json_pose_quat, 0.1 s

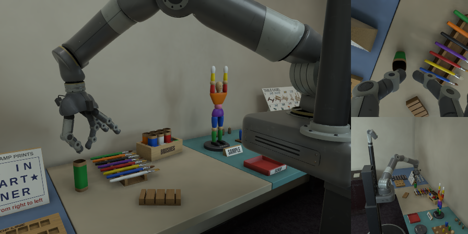R 520 499 152, 4 -7 -100, 50 -86 9, 12, tips 0 -19 176, 30 124 157, 0 16 178, -30 124 157. Base. Camera -312 593 403, 87 -45 -20, -46 -89 0
{"arm": {"position": [0.520, 0.499, 0.152], "rotation": [0.041, 0.964, 0.261, 0.012], "gripper": 0.012, "thumb": [0.000, -0.019, 0.176], "index": [0.030, 0.124, 0.157], "middle": [0.000, 0.016, 0.178], "ring": [-0.030, 0.124, 0.157]}, "base": [0.000, 0.000, 0.000]}

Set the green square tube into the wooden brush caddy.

{"arm": {"position": [0.521, 0.500, 0.133], "rotation": [0.041, 0.963, 0.267, 0.012], "index": [0.030, 0.124, 0.158], "middle": [0.000, 0.015, 0.178], "ring": [-0.030, 0.124, 0.158]}}
